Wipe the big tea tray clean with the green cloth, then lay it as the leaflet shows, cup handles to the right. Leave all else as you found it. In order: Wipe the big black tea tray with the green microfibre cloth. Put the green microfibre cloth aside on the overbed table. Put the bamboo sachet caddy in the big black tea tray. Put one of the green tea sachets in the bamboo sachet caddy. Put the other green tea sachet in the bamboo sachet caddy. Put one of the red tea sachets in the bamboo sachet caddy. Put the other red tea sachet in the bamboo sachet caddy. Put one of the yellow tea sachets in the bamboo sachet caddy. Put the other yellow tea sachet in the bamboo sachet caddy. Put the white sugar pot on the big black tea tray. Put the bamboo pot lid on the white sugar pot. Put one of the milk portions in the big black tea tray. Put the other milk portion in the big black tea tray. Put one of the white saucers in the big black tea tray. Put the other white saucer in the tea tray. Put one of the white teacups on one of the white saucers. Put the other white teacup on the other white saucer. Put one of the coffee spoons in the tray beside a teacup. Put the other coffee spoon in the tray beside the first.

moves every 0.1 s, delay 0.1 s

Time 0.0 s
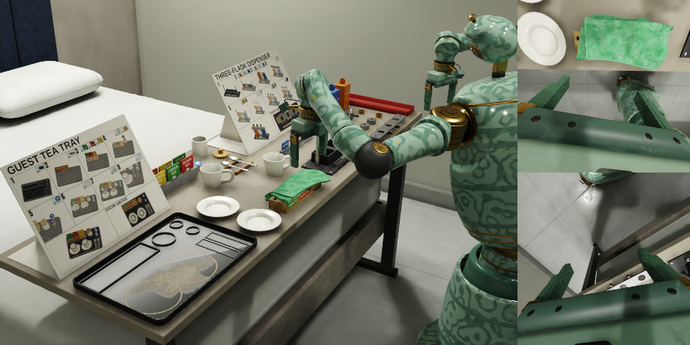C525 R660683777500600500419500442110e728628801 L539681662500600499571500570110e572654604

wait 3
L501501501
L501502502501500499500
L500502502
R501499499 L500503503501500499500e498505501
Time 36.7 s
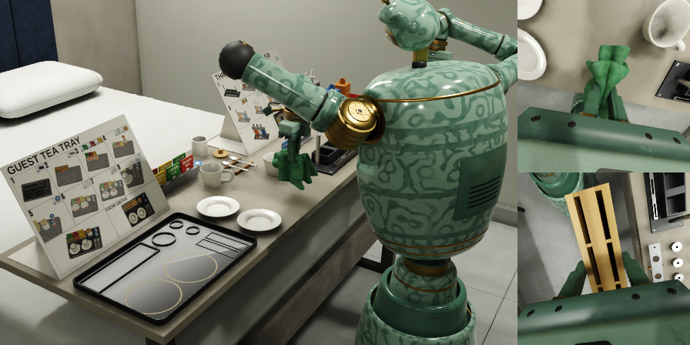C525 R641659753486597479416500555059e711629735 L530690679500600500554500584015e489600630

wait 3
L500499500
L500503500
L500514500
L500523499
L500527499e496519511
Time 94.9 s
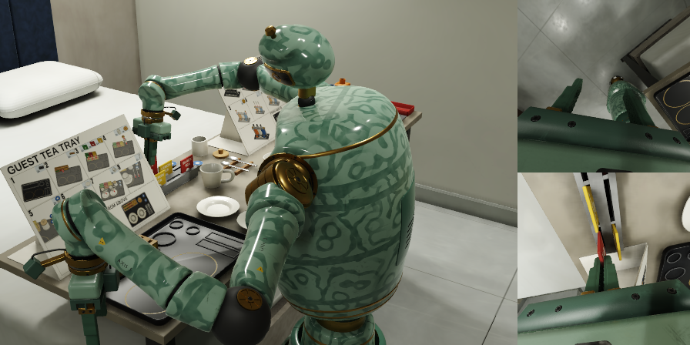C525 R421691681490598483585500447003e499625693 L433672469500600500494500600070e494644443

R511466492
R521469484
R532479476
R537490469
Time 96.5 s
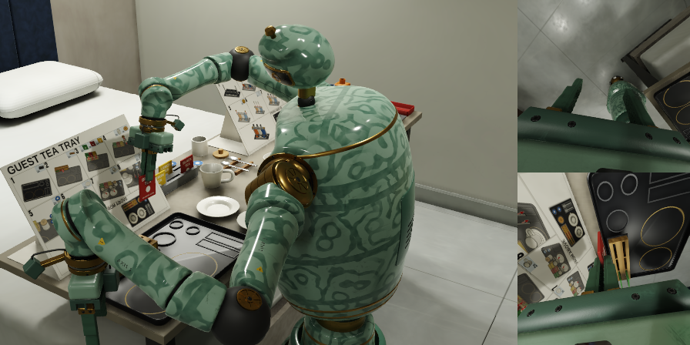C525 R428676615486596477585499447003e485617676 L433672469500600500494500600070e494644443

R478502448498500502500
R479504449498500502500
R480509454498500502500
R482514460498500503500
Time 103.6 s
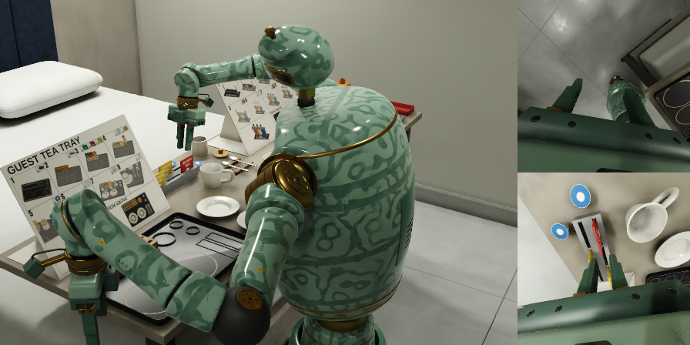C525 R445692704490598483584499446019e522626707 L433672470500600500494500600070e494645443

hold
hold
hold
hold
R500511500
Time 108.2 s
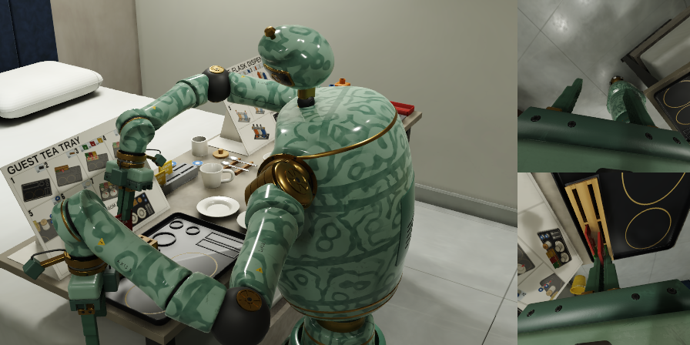C525 R422686580484595474585500447003e474624652 L433672469500600500494500600070e494644443

R500525500
R500514501
hold
hold
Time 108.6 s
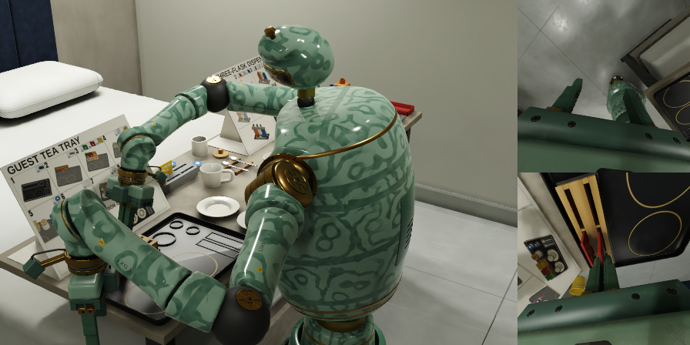C525 R421693580483595473585500447003e473628652 L433672469500600500494500600070e494644443

R501500500
hold
R500502500
R500504501
R501505501
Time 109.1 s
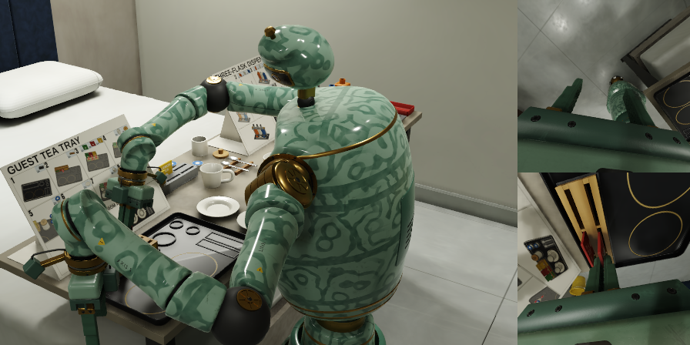C525 R421694580483595473585500447003e473629651 L433672469500600500494500600070e494644443

R501505500
R501504501
R501504502
R501504502
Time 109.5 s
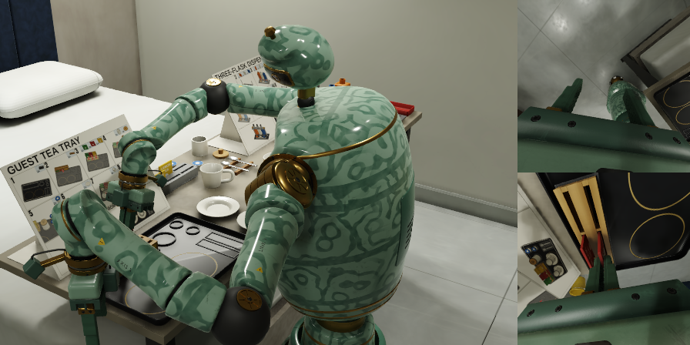C525 R422696580483595473585500447003e473630652 L433672469500600500494500600070e494644443

R501504501
R500504500501500499500
R500505499502500499500
R500505498503500498500
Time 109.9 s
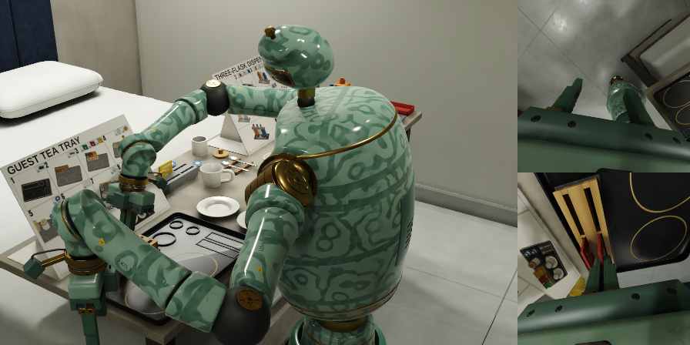C525 R422698580484595475585500447003e473631651 L433672469500600500494500600070e494644443

R500505498503500498500
R499504499503500499500
R500504499503500499500
R499504499503500498500
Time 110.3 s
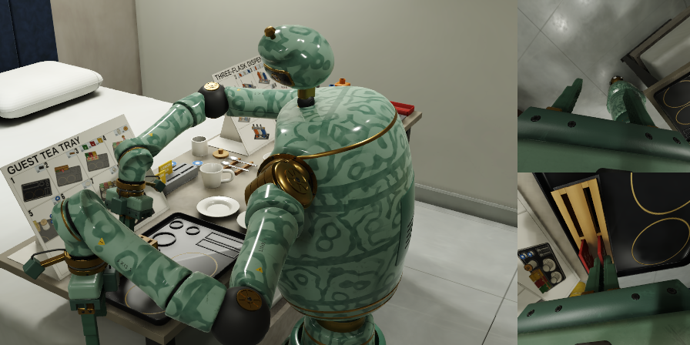C525 R421701579487597479585500447003e472631647 L433672469500600500494500600070e494644443

R500505498503500498500
R500505499503500499500
R500504499502500499511
R500502499501500499500
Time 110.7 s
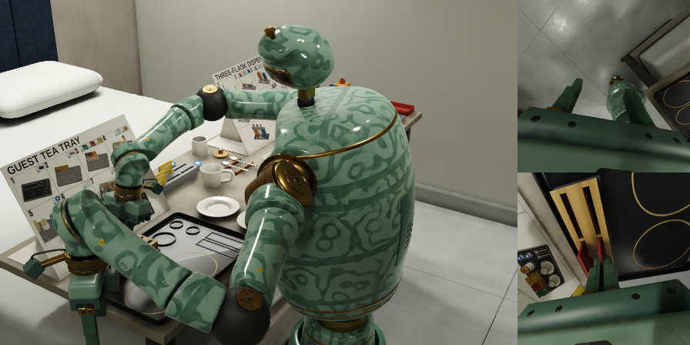C525 R421703579489598483585500447015e471632643 L433672469500600500494500600070e494644443

R500501500
hold
hold
hold
R500486500
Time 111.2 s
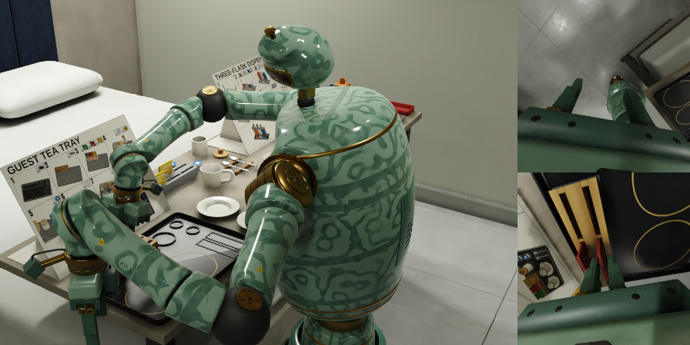C525 R421703579490598483585500447014e471632642 L433672469500600500494500600070e494644443

R501473502
R504466511
R507469523500500500505
R510477538
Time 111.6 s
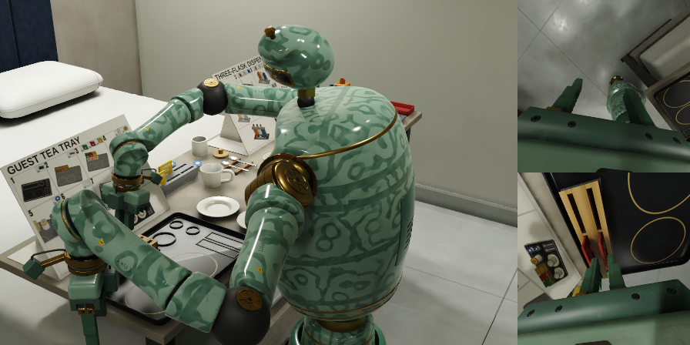C525 R422693582489598483585501447016e473624648 L433672469500600500494500600070e494644443

R513487549
R514494554500500499500
R514498555
R515500555
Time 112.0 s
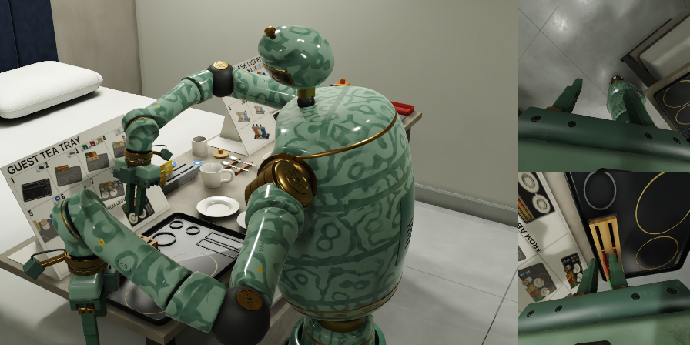C525 R427687602489598483585500447019e480621668 L433672470500600500494500600070e494644443

R515501556e526495541
R515501557
R515501556
R514501556
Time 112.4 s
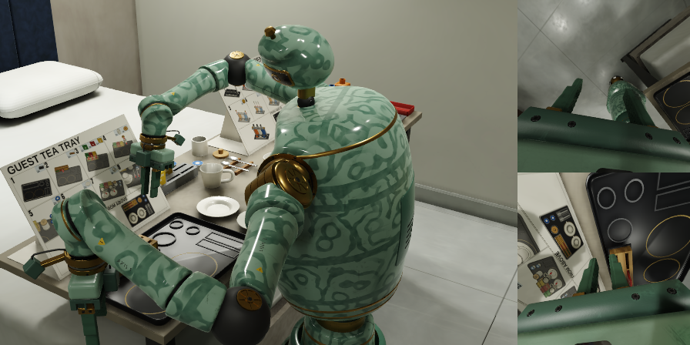C525 R432688626489598483585500447019e492620685 L433672469500600500494500600070e494644443

R512501556
R511501556
R509501556
R504500556
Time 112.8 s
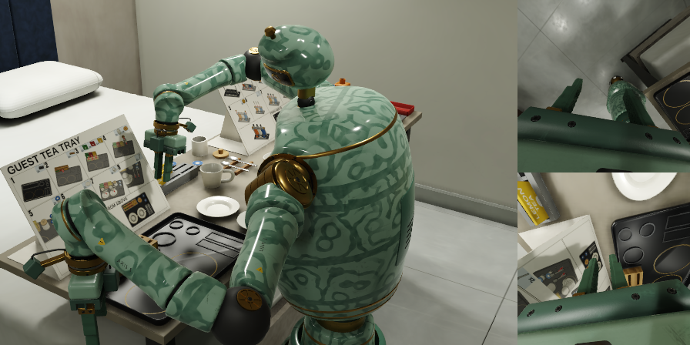C525 R437688649489598483585500447019e505621697 L433672469500600500494500600070e494644443

R498500555
R486502549
R475505541
R476509527
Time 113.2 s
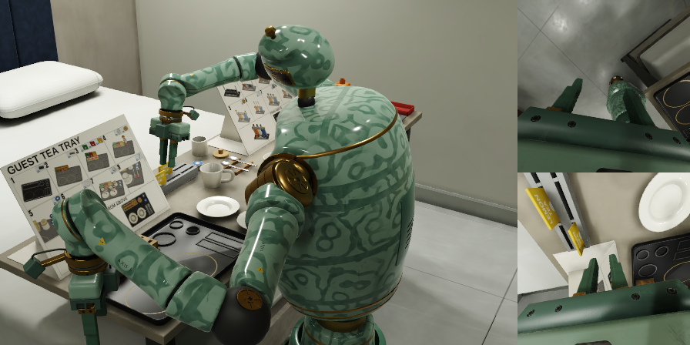C525 R434689671489598483585500447019e507623699 L433672470500600500494500600070e494644443

R484513514501501500500
R493509505
R498503501
R500500500
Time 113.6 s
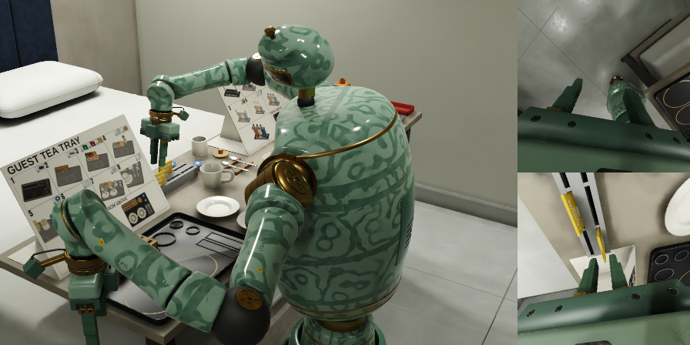C525 R428693677490598483585500447019e504625697 L433672470500600500494500600070e494644443

hold
hold
hold
R500512500
R500523500
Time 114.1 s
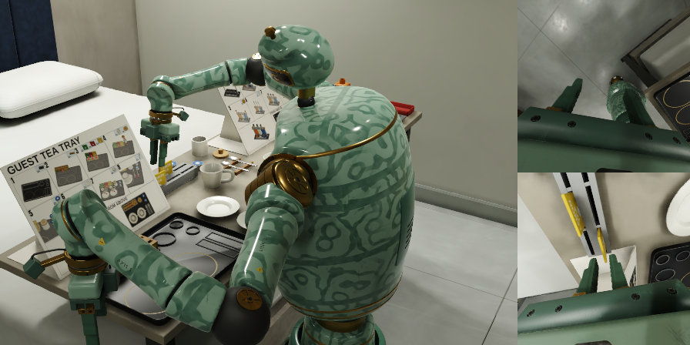C525 R428693677489598483585500447019e504626697 L433672469500600500494500600070e494644443

R500527500500501500500
R500522501e496508498
R501513500
hold
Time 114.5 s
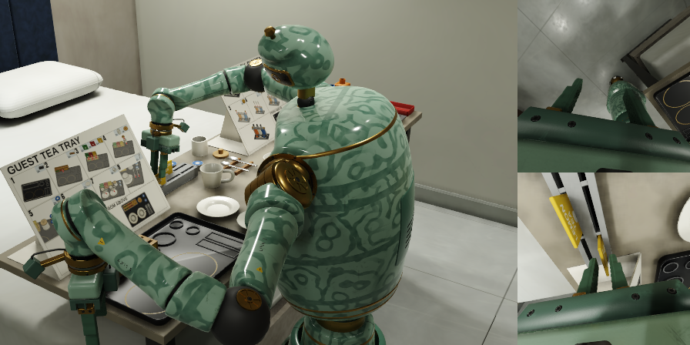C525 R428704677490598483584500446019e502630696 L433672470500600500494500600070e494644443

hold
R500499500500500500480
hold
hold
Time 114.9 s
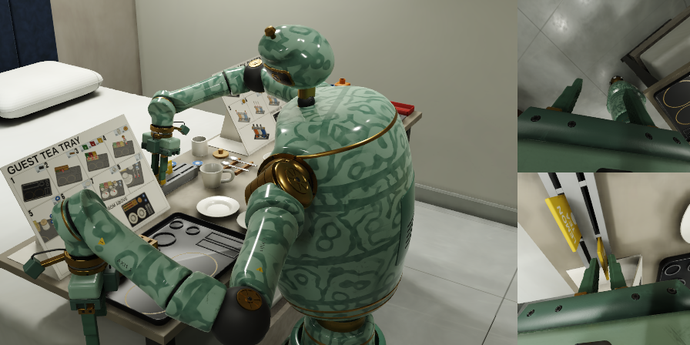C525 R428704677489598483584500446004e502630696 L433672470500600500494500600070e494644443

hold
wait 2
R500487500
R500473500
R501465500
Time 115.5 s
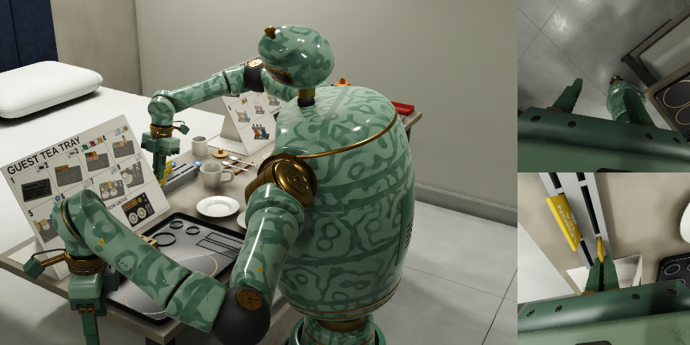C525 R427701677489598483584500446003e503627696 L433672470500600500494500600070e494644443

R502464499
R507460494
R514458487
R523470476499500500500
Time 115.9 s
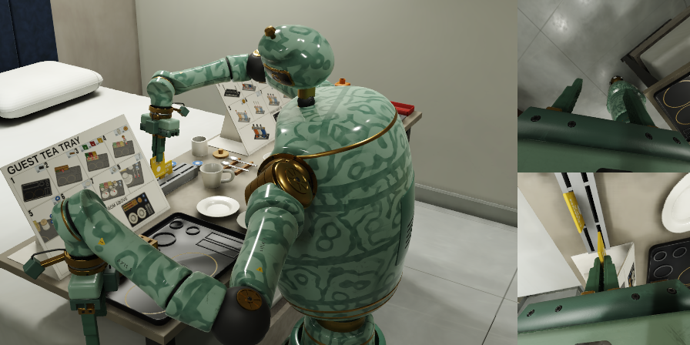C525 R429684676489598484584500446003e507619698 L433672470500600500494500600070e494644443

R527485464
R518495454498500500500
R505498447498499501500
R497499444497499501500
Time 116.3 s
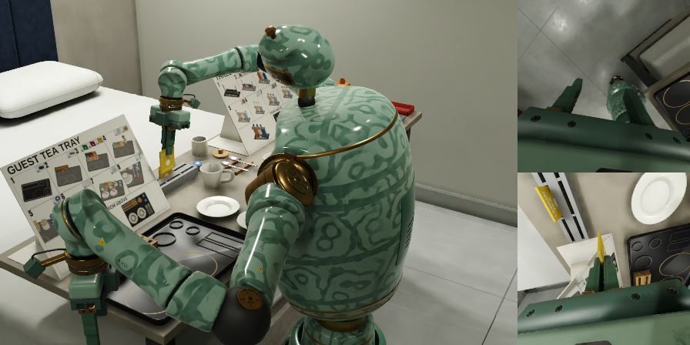C525 R438678660488598482584500446003e508616698 L433672470500600500494500600070e494644443

R493498445497499501500
R490499446497500502500e473498479
R488499446497500502500e472498476
R487498446497499502500e472500474
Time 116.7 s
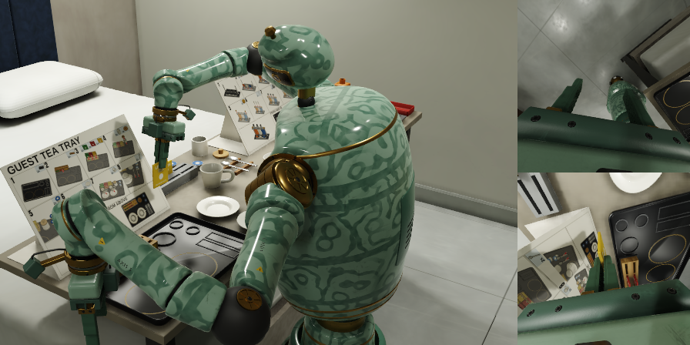C525 R434678637487597479584500446003e498616690 L433672470500600500494500600070e494644443

R486499447497499502500e473500472
R486500447e473502469
R486502448498500502500e474504467
R487507451497500502500
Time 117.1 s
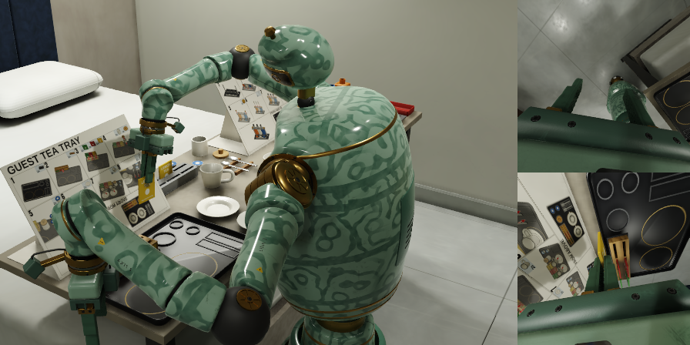C525 R428678614486596476585500447003e486616676 L433672470500600500494500600070e494644443

R489513457497500502500
R492522471
R496528486
R499528496
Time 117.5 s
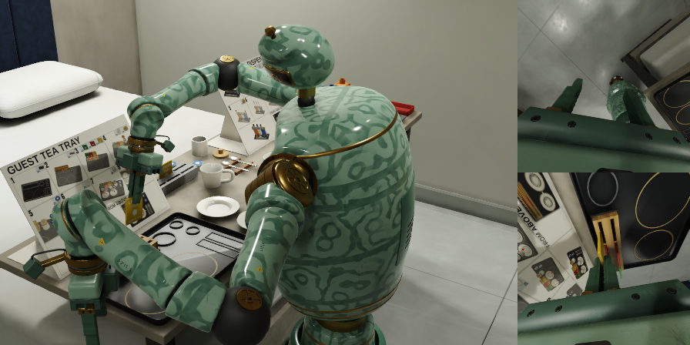C525 R424685598484595474585499447003e479622667 L433672469500600500494500600070e494644443

R500524500
R500514501500500501500
hold
hold
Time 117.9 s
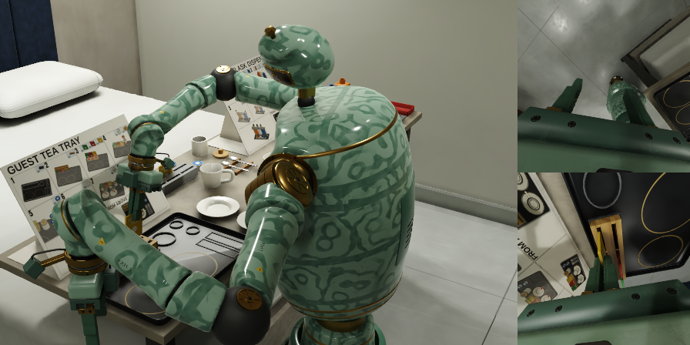C525 R424693598483595473585500447003e479626667 L433672469500600500494500600070e494644443

hold
R501501500
R501503500
R501505500
R500505500
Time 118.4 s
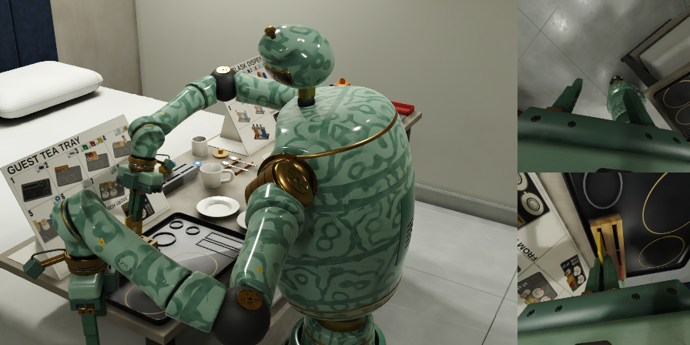C525 R424694598483595473585500447003e479627667 L433672469500600500494500600070e494644443

R500505500
R501504501
R502504502
R501504502
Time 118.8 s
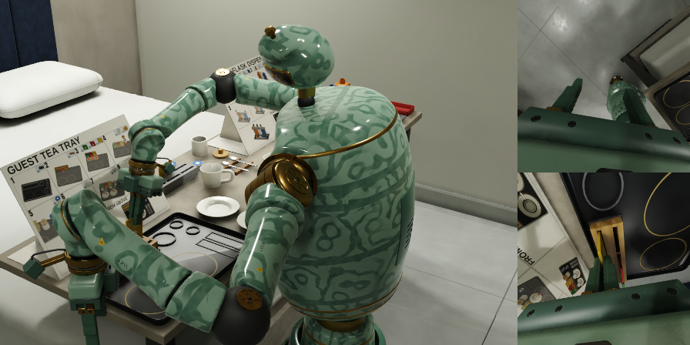C525 R424696598483595473585500447003e479628667 L433672469500600500494500600070e494644443

R500504500501500499500
R500505499502500498500
R500505499503500498500
R500505499503500499500
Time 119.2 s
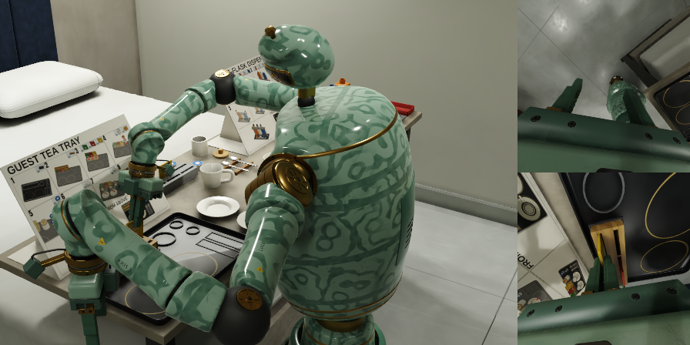C525 R424699598485596475585500447003e478629665 L433672469500600500494500600070e494644443

R500504499503500499500
R499504499502500498500
R499505499502500498500
R500505498503500499500
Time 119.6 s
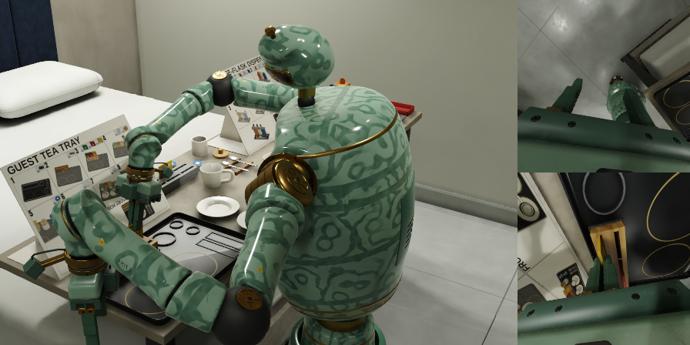C525 R424701598487597479585499447003e476629662 L433672469500600500494500600070e494644443

R500504499503500499500
R500504499503500499500
R500504499502500498511
R500502499501500499500
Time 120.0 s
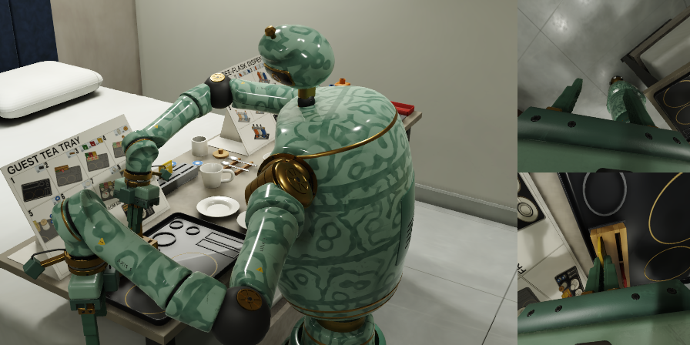C525 R424703597489598483585500447003e475629659 L433672469500600500494500600070e494644443

hold
hold
hold
hold
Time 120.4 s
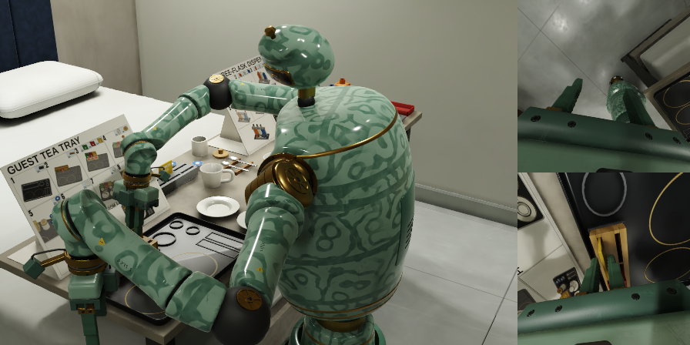C525 R424703597490598483585500447014e475629659 L433672469500600500494500600070e494644443

hold
hold
R500486500
R501473502
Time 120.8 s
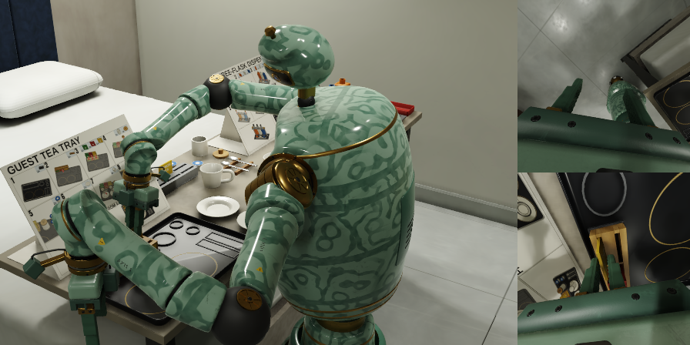C525 R424703597490598483585500447014e475628659 L433672469500600500494500600070e494644443

R504467511
R507469523501500499505
R509477538502500498500
R512487549503500498500
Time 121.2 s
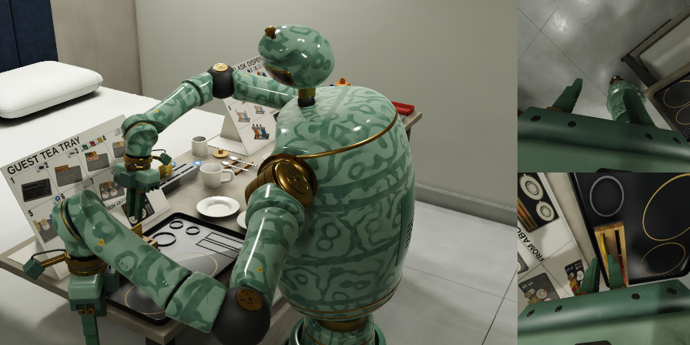C525 R425690603490598484585500447019e479620666 L433672469500600500494500600070e494644443

R515495555503500498500
R515499556503500498500
R514500556503500497500
R515501556504500497500
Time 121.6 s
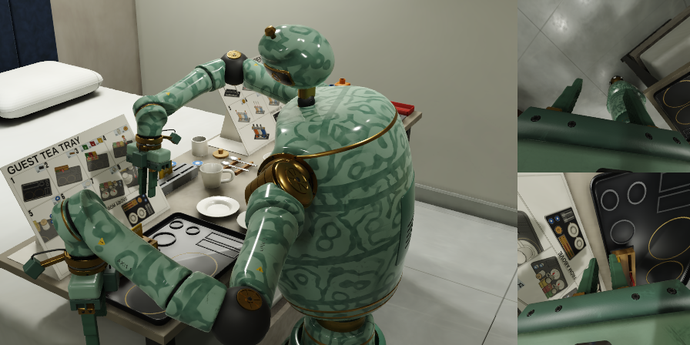C525 R431688626492599488585500447019e489618681 L433672470500600500494500600070e494644443

R515501556504500498500
R515501557504500498500e526493524
R514501557503501497500
R512501557503500498500
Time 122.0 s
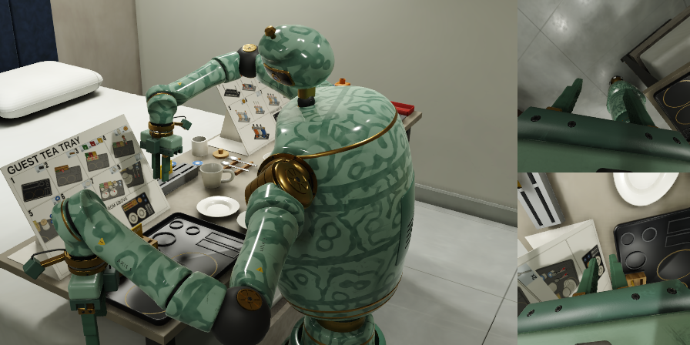C525 R437688650495600493585500447019e500616692 L433672469500600500494500600070e494645443

R510501557503500498500
R509501557504500498500
R505501556504500498500
R498501556503500498500
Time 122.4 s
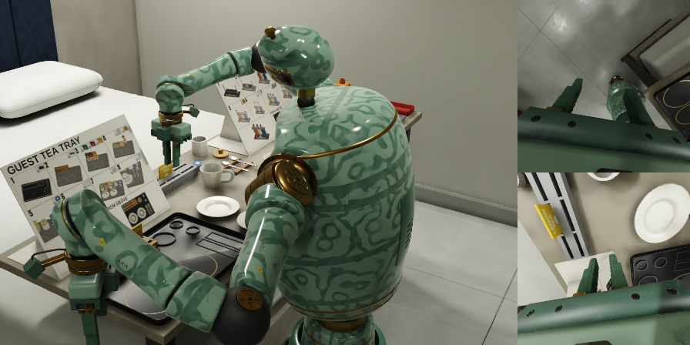C525 R440689674498600497585500447019e509616698 L433672470500600500494500600070e494645443

R485502550502501498500
R475504541502501499500
R476509526502500500500
R484513515
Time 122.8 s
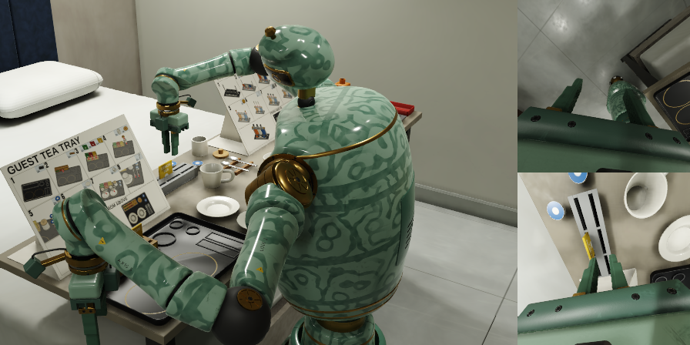C525 R433690693500600499585499447019e503620695 L433672470500600500494500600070e494645443

R492509506
hold
R500500499
hold
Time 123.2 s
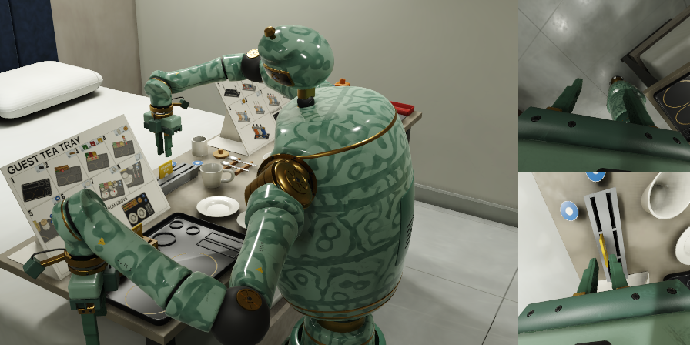C525 R430693696500600500585500447019e501622694 L433672470500600500494500600070e494645443

hold
hold
R500512500
R500524500
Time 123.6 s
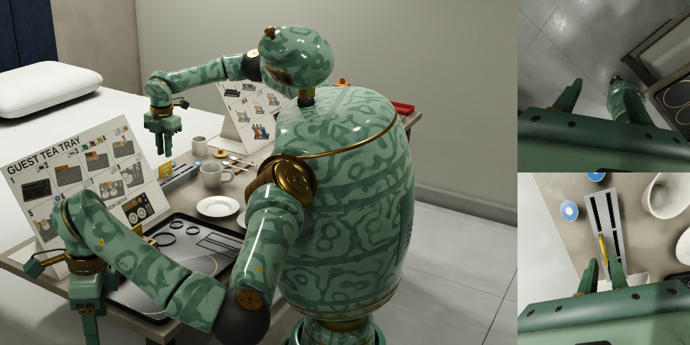C525 R430695696500600500585500447019e501623694 L433672469500600500494500600070e494644443

R500528500
R500522500
R501513500
hold
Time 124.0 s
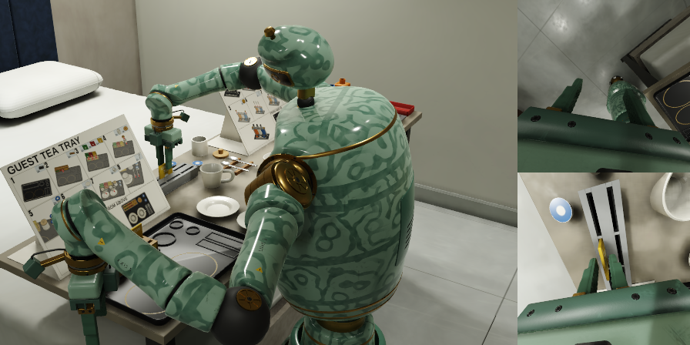C525 R430705696500600500585500447019e500628694 L433672470500600500494500600070e494645443

hold
R500499500500500500480
hold
hold
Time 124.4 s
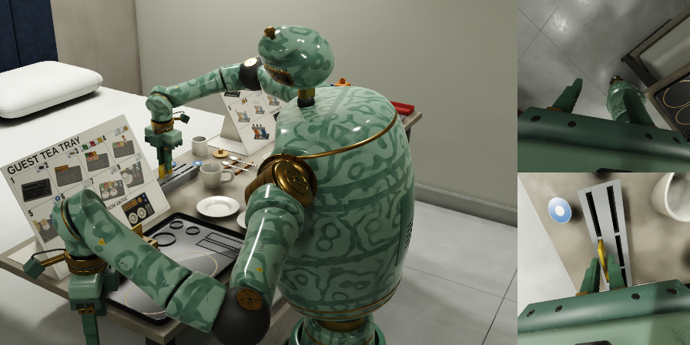C525 R430705696500600500585500447004e499628694 L433672469500600500494500600070e494645443

hold
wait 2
R501486500
R500472500
R501464499
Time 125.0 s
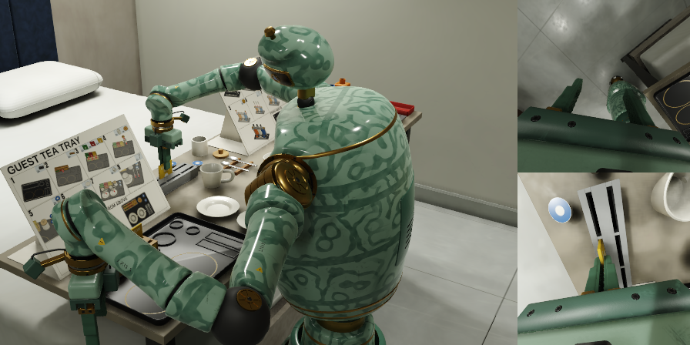C525 R430701696500600500585500447003e500625694 L433672470500600500494500600070e494645443

R502463496
R504462484e507474499
R507463470499500500500
R511472457
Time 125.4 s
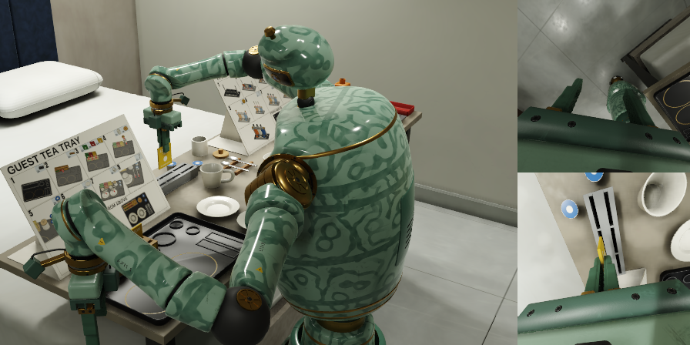C525 R431686691499600500585501447003e503615694 L433672470500600500494500600070e494644443

R513483450498500500500
R513493446498500501500
R513497445498500501500
R512499444498500500500
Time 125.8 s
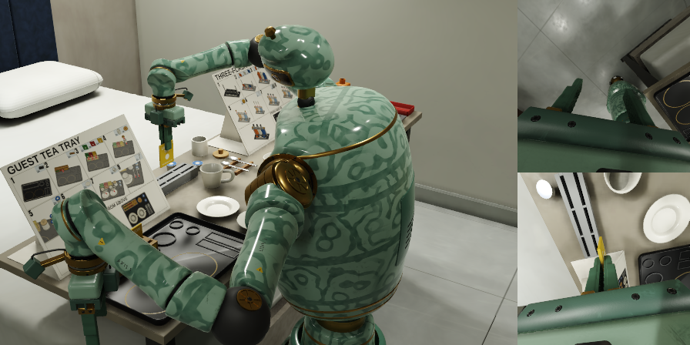C525 R437679670498600499585501447003e505610694 L433672470500600500494500600070e494644443

R510499443497500500500
R507499443497500501500
R505499443
R502499442498500501500
